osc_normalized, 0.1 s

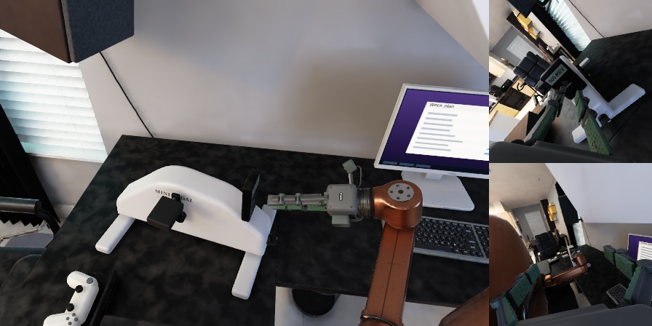R 328 -86 529, 18 98 -10, 98 -18 2, 138. L 417 509 218, 3 94 -34, 49 -31 -81, 24. Camera -112 465 799, 73 18 -66, 28 -96 4

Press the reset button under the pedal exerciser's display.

[0.000, 0.000, 0.000, 0.000, 0.000, 0.000, -1.00, 0.000, -0.045, 0.008, 0.000, 0.000, 0.000, 0.13]
